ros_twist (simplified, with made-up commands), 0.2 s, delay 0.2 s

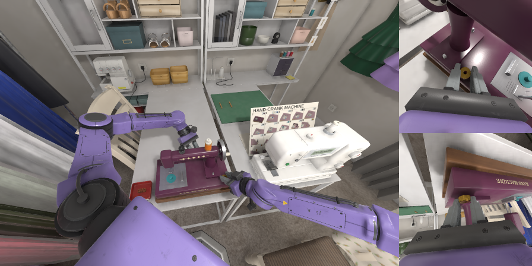R 415 79 116, 27 68 -68, -93 36 0, 25. L 452 264 116, -22 -68 -70, -95 31 0, 25. Base. Camera 118 41 720, 58 35 -74, 52 -85 0

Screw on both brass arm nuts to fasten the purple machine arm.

right_twist: {linear: {x: -0.018, y: 0.100, z: 0.028}, angular: {x: 0.00, y: 0.00, z: 0.17}}
right_gripper: {position: 0.000}
left_twist: {linear: {x: 0.072, y: -0.082, z: 0.028}, angular: {x: -0.02, y: -0.01, z: 0.64}}
left_gripper: {position: 0.001}
cmd_vel: {linear: {x: 0.000, y: 0.000}, angular: {z: 0.00}}
